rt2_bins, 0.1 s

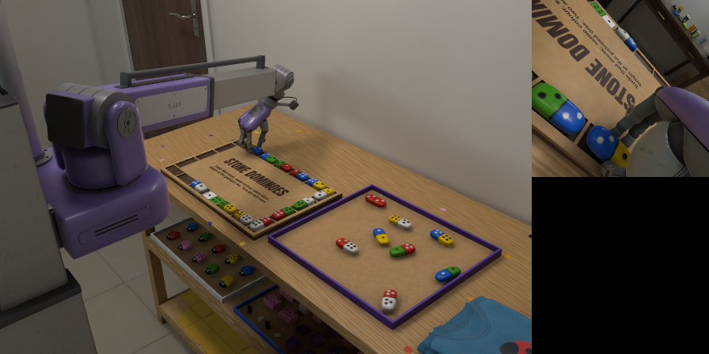R 644 328 34, 0 12 -99, -100 -1 0, 24, tips 15 28 121, 24 68 123, 6 67 122, -8 29 64, -17 31 57. Base. Camera -303 -1089 883, 50 72 -49, 80 -60 -6

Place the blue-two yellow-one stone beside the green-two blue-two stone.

0 128 128 128 128 128 128 227 129 123 129 128 131 128 129 130 128 129 128 129 128 128 128 128 128 128
